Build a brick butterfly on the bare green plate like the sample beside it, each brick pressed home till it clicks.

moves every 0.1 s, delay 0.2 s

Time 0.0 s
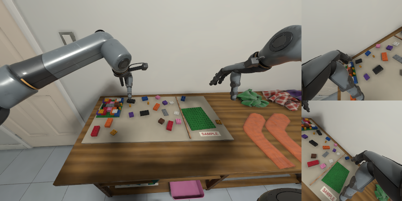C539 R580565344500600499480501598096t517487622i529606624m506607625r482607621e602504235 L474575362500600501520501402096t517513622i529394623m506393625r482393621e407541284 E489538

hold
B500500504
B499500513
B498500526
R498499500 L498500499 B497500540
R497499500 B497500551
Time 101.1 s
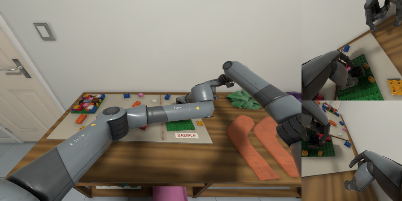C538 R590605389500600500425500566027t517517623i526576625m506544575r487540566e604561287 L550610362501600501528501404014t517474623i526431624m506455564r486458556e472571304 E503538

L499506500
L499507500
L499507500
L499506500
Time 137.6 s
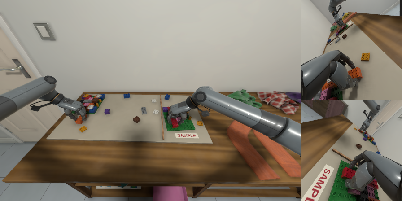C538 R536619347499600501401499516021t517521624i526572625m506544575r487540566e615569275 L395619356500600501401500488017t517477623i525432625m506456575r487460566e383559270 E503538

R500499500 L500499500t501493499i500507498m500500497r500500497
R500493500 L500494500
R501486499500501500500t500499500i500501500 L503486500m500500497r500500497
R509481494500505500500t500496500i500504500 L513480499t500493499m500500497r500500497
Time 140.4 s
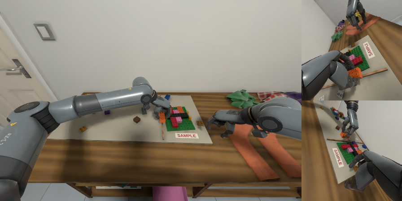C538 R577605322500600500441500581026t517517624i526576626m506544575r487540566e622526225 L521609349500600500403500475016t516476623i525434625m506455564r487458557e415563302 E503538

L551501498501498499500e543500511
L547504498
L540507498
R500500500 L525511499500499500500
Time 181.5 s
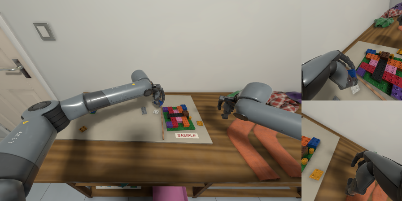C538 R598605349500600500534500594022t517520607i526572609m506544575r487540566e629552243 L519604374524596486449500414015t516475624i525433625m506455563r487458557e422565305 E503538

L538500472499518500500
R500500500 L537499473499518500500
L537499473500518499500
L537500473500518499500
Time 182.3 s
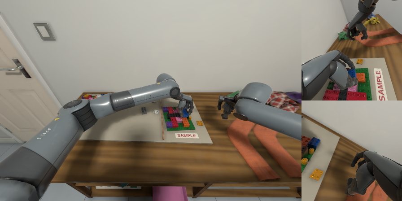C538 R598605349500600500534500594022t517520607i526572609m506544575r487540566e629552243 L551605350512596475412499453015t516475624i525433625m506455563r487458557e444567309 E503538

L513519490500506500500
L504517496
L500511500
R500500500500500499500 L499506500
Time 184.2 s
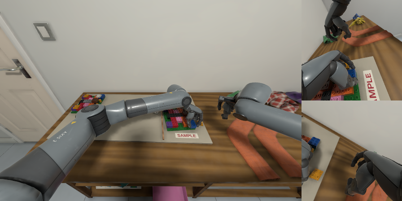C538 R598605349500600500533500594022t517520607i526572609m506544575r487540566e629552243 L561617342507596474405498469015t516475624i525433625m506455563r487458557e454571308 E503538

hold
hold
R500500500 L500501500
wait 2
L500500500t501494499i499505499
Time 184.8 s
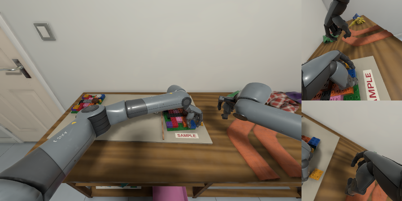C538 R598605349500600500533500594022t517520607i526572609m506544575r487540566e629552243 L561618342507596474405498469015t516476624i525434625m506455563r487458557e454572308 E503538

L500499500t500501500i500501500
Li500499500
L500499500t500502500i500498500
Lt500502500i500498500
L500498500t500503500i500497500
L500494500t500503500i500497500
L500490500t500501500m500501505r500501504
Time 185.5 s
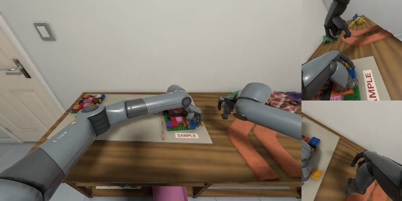C538 R598605349500600500533500594022t517520607i526572609m506544575r487540566e629552243 L561617342507596474405498469019t516478624i526431625m506455563r487458557e454572308 E503538

L501488501503499499500t501500500m500502507r500502506
L502488503505499498500m500501508r500502508
L504492505507500498500m500500506
L505496506508500497500m500500505r500500504
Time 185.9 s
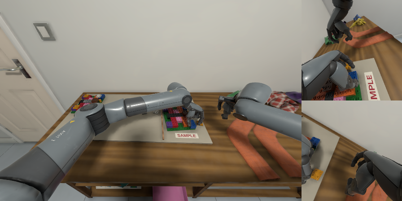C538 R598605349500600500533500594022t517520607i526572609m506544575r487540566e629552243 L561613343508597477405500468021t516480624i526428625m506457568r487460561e453570308 E503538

L505498505509499497500
L505499505509499497500m500500502
L505499506509499497500e497496501
L505498506509499497500e498497501
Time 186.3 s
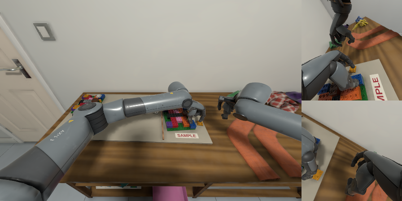C538 R598605349500600500533500594022t517520607i526572609m506544575r487540566e629552243 L563611345512599489406508468021t517480624i526428625m506457574r487460566e452570309 E503538

L504498506509500497500
L504500504508500497500
L503504503506500498500
L502507502
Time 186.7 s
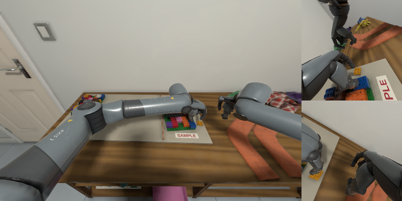C538 R598605349500600500533500594022t517520607i526572609m506544575r487540566e629552243 L565611349516599502406516469021t517480624i526428625m506456575r487460566e451569309 E503538

L501508501
L500507500
L500508500
L500511500500499500500
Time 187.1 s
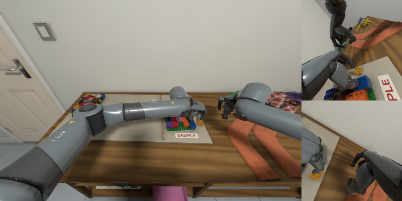C538 R598605349500600500533500594022t517520607i526572609m506544575r487540566e629552243 L566613350517598506407518470021t517480624i526428625m506456575r487460566e451571308 E503538

L499513500
L499514500500500500500
L499514500
Lt500504501
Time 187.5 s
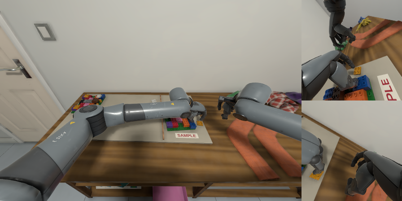C538 R598605350500600500533500594022t517520607i526572609m506544575r487540566e629552244 L567614350518598507407519469018t517477623i526428625m506456575r487460566e451572309 E503538

L501510501t500505501
L501505501
L500500501t501506501
L500494501
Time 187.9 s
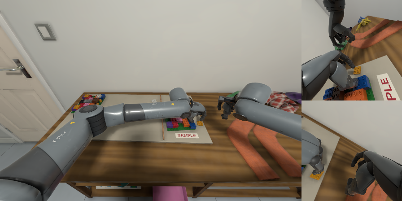C538 R598605350500600500533500594022t517520607i526572609m506544575r487540566e629552244 L567614350517598507407518469019t516477623i526428625m506456575r487460566e452572309 E503538

L499486500
L499481500t500501500
L500484500t500498500
L500490500
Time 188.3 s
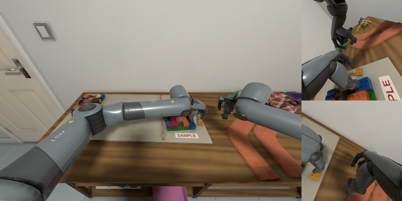C538 R598605349500600500533500594022t517520607i526572609m506544575r487540566e629552243 L566610349517598507407519469024t517482624i526428625m506456575r487460566e451571308 E503538

R500500500 L500494500t500498500
hold
hold
hold
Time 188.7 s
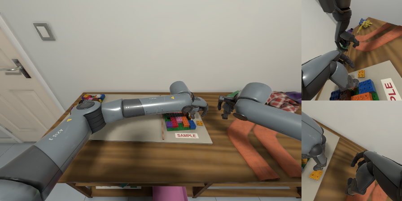C538 R598605349500600500533500594022t517520607i526572609m506544575r487540566e629552243 L566606349517598507407519469022t517480624i526428625m506456575r487460566e451568309 E503538

hold
L500500500
Li500498500
Lt499507501i501490501
Lt499519501i502479501
Lt500525500i503472499
Lt500526497
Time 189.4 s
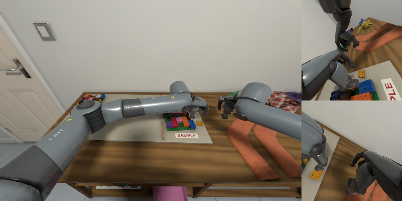C538 R598605349500600500533500594022t517520607i526572609m506544575r487540566e629552243 L566606350517598507407519469028t517483624i526423626m506456575r487460566e451568309 E503538

Li501486497
hold
hold
hold
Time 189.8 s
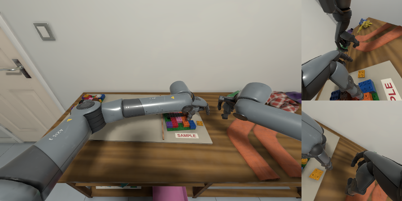C538 R598605349500600500533500594022t517520607i526572609m506544575r487540566e629552243 L566606349517598507407519469068t517511622i529396624m506456575r487460566e451568309 E503538

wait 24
R497501500 L493499502t501495501i500504501
R494501500 L485499506500500501500t500488502i499511502
R493501500 L474499511499500502500t500484500i498516500e482494501
R492502501 L464500514499499502500t500486495i499513497
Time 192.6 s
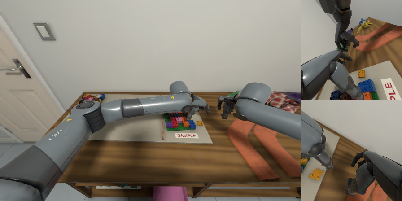C538 R598605349500600500534500594022t517520607i526572609m506544575r487540566e629552243 L566606349517598507407519469071t516513622i529395624m506456575r487460566e450568309 E503538

R483505501 L456500517499499503500t500488490i499510492
R473508501 L451500519498499504500t500488485i499511486
R465512502 L449499520498499504500t500489488i499511487
R462515502 L449500520499500503500t500491493i499510491
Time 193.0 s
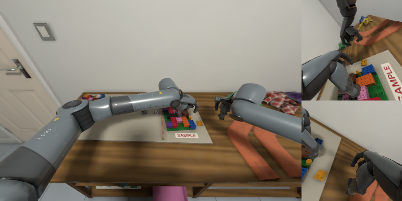C538 R593606350500600500533500594022t517520607i526572609m506544575r487540567e629555246 L551606356514599506406515468042t517493619i527413622m506456575r487460566e439567309 E503538

R468518502 L449500520499500503500t500499500i500501500e473494494
R478519501 L449500520498499504500t500498500i500499500e475492493
R489518500 L449499520498499504500t500500499i500501500e478493493
R497515499 L448500521499499504500t501497498i500505497m500500499
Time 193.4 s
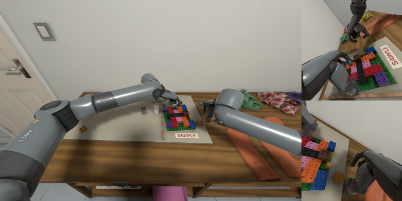C538 R579611350500600500533500594022t517520607i526572609m506544575r487540567e626566254 L531606363510599505406511467025t517482608i527425609m506456575r487460566e426565306 E503538

R500508500 L449502520499499504500t501495499i500507498m500500497r500500497
R500503500 L452506519498499503500t500500501i500501500m500500501r500500501
R500502500 L458514517499500503500t500498500i500501500m500500501r500499500
L467521513499500503500t499501500i500498501m500500502r500500502
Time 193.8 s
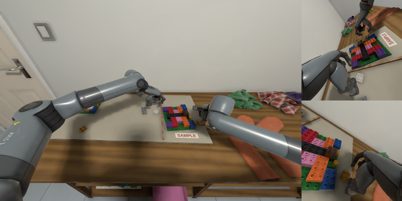C538 R575618350500600500534500594022t517520607i526572609m506544575r487540567e625569256 L505606373504600503406504466022t518480607i526428608m506456574r487460566e417563303 E503538

L480522507
L492519503t500501500
L498513501
L500507500
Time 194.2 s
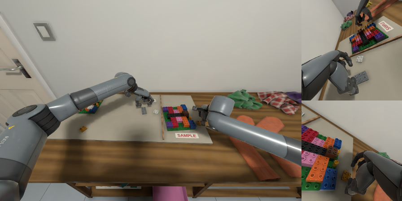C538 R575619350500600500533500594022t517520607i526572609m506544575r487540567e625570256 L491614378501600501406501465021t517480607i526428609m506456575r487460566e414566301 E503538

hold
hold
hold
R499505499
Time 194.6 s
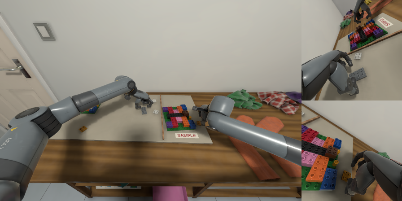C538 R575619350500600500533500594022t517520607i526572609m506544575r487540567e625570256 L490617379500600501406501465022t517480607i526427609m506456575r487460567e414568301 E503538

R499510499
R499513499
R500512500
R500510500 L500500500
R500508500
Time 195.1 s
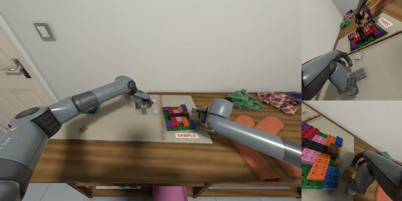C538 R575622350500600500533500594022t517520607i526572609m506544575r487540567e625571256 L490617379500600501406501465022t517480607i526427609m506456575r487460567e414568301 E503538

R500505500
hold
hold
Rt500502500i500497500
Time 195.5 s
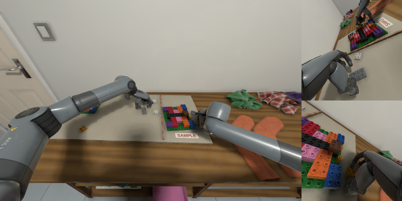C538 R575626350500600500533500594022t517520607i526572609m506544575r487540567e624573256 L490617379500600501406501465022t517480607i526427609m506456575r487460567e414568301 E503538

Rt500505500i500495500
hold
Ri500495500
Ri500495500
Rt500501500i500495500
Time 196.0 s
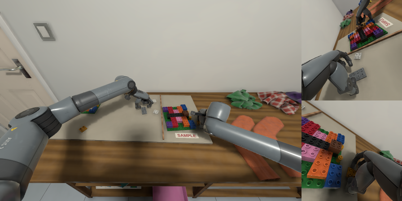C538 R575626350500600500533500594016t517524607i526568609m506544575r487540567e624573256 L490617379500600501406501465022t517480607i526427609m506456575r487460567e414568301 E503538

Rt500499500i500499499m500500499
Rt501502499i500498498m500500497r500500497
hold
Rt501504499i500496499m500500497r500500497
Rm500500497r500500497
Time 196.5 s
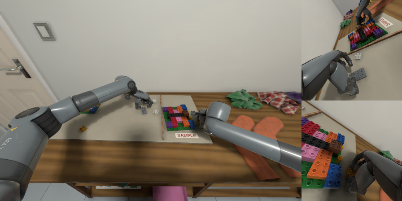C538 R575626350500600500533500594015t517524608i526566609m506544574r487540566e624573256 L490617379500600501406501465022t517480607i526427609m506456575r487460567e414568301 E503538

Rt500503499i500495499m500500497r500500497
Rm500500497r500500497
Rm500500497r500500497
R500498500
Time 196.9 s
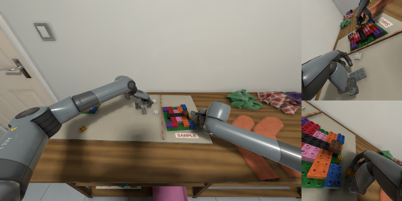C538 R575626350500600500533500594014t518525608i526566609m506544570r487540562e624573256 L490617379500600501406501465022t517480607i526427609m506456575r487460567e414568301 E503538

R500495500m500500497r500501498
R500489500
R499482500e502489501
R495473503500499500500 Le499495500
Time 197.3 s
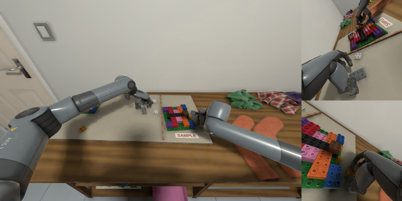C538 R575625350500600500533500594014t517525608i526566609m506544567r487541559e624573256 L490617379500600501406501465022t517480607i526427609m506456575r487460567e414568301 E503538

R489467507500498501500
R479469513500496500500
R469476518500495500500
R462485522500494500500
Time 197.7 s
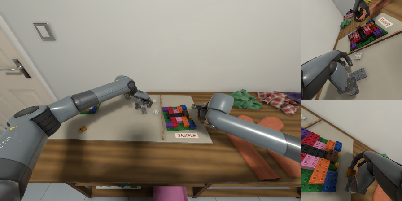C538 R573614352500600500532500595014t517525608i526566610m506544565r487541558e624569258 L490617379500600501406501465022t517480607i526427609m506456575r487460567e414567301 E503538

R458493525500493500500
R456498526500492500500
R455499527500492500500
R456501526501493500500e469502532
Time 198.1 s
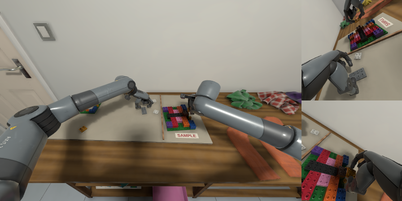C538 R557607361500600500524500597014t517525608i526566610m506544565r487541558e616572272 L490618379500600501406501465022t517480607i526427609m506456575r487460567e414567301 E503538

R457505525501493500500
R464511521501494500500
R472516516501495500500
R485518510
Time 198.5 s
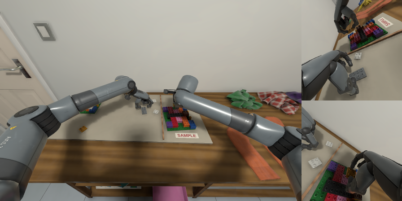C538 R538608372500600499512500599014t517525608i526566610m506544565r487541558e602574287 L490617379500600501406501465022t517480607i526427609m506456575r487460567e414567301 E503538

R495517504
R500511500
R501505499
hold
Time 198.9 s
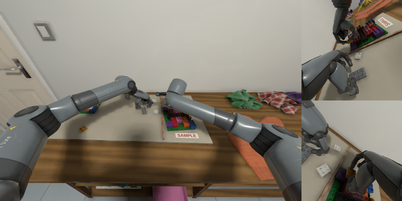C538 R530615377501600500508500600014t517525608i526566610m506544565r487541558e595577290 L490617379500600501406501465022t517480607i526427609m506456575r487460567e414567301 E503538

R500501500
hold
hold
hold
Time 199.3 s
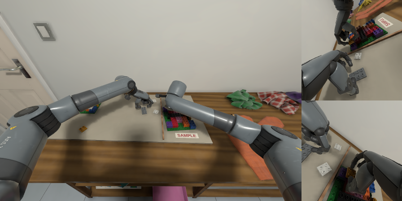C538 R530616377501600500508500600014t517525608i526566610m506544565r487541558e595578290 L490617379500600501406501465022t517480607i526427609m506456575r487460567e414567301 E503538

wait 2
R500501500500500501500
R500503500501500501500
R500503500
R500503499
R500503500
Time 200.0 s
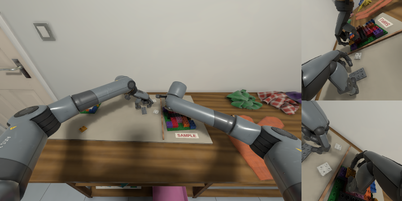C538 R530617377500600501508499600014t517525608i526566610m506544565r487541558e595578290 L490617379500600501406501465022t517480607i526427609m506456575r487460567e414567301 E503538

R500503500
R500502500
hold
R500502500
